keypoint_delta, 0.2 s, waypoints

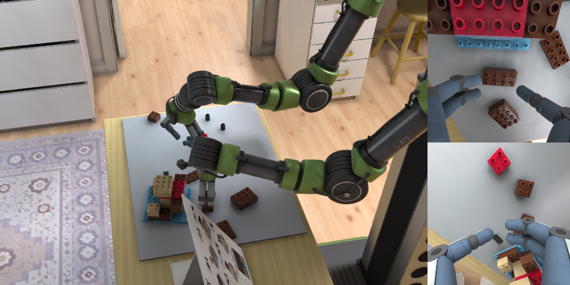R -94 1112 1192, 0 100 0, 88 0 -48, 16, tips 0 -16 128, 12 17 130, -12 17 130. L -13 1148 1017, 0 100 0, 11 0 99, 51, tips 0 35 132, 12 -34 133, -12 -34 133. Base. Camera 1200, 0 68 73, 100 0 0

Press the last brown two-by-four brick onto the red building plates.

R502501502494500502502501498t500497502i500500501m500500501 L500502499500500506499500497t500500501i500500500m500500500 B500500500
